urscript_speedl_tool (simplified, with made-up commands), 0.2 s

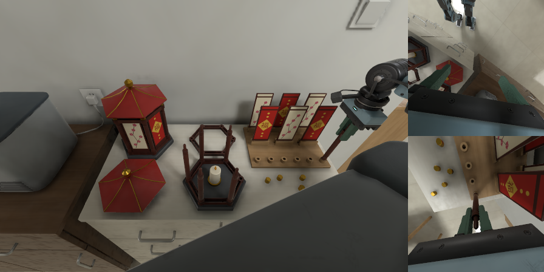R 457 420 416, 0 100 1, 0 -1 100, 15. L -299 207 49, 0 100 0, -92 0 -39, 110. Base. Head -23 46. Camera 578, 0 72 70, 100 0 0

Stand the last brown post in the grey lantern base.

right: speedl(in_tool([0.007, -0.002, -0.080, 0.00, 0.00, 0.00]), a=5)
right: rq_move(243)
left: speedl(in_tool([0.000, 0.000, 0.000, 0.00, 0.00, 0.00]), a=5)
left: rq_move(0)
set_base([0.000, 0.000, 0.00])
set_head([0.00, 0.00])
